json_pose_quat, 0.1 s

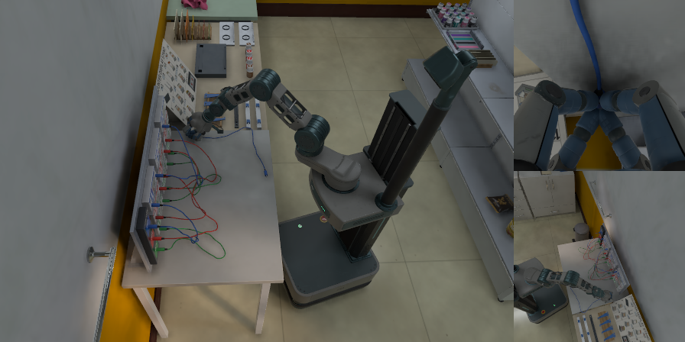R 585 -526 824, 51 -31 -80, 85 30 42, 5, tips 0 -14 154, 14 0 155, 0 9 152, -9 0 153. Base. Camera 752 764 2189, -23 -57 -79, -94 33 4
{"arm": {"position": [0.585, -0.526, 0.824], "rotation": [0.312, 0.590, 0.744, 0.037], "gripper": 0.005, "thumb": [0.000, -0.014, 0.154], "index": [0.014, 0.000, 0.155], "middle": [0.000, 0.009, 0.152], "ring": [-0.009, 0.000, 0.153]}, "base": [0.000, 0.000, 0.000]}

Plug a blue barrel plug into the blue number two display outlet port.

{"arm": {"gripper": 0.000, "thumb": [0.000, -0.005, 0.150], "index": [-0.001, 0.000, 0.146], "middle": [0.000, 0.000, 0.146], "ring": [0.001, 0.000, 0.147]}}
